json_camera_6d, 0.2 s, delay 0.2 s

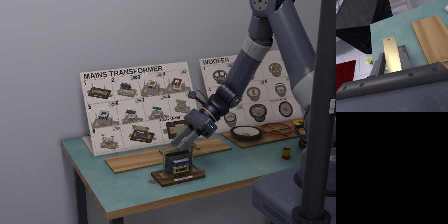R 32 101 1449, -72 69 -11, -42 -29 86, 33. Base. Camera 689, 0 -94 -33
{"arm": {"position": [0.032, 0.101, 1.449], "rotation": [-0.559, -0.662, -0.499, -0.419, -0.295, 0.859], "gripper": 0.033}, "base": [0.000, 0.000, 0.000]}

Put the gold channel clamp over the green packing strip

{"arm": {"position": [0.034, 0.105, 1.450], "rotation": [-0.550, -0.662, -0.509, -0.419, -0.309, 0.854], "gripper": 0.023}, "base": [0.000, 0.000, 0.000]}
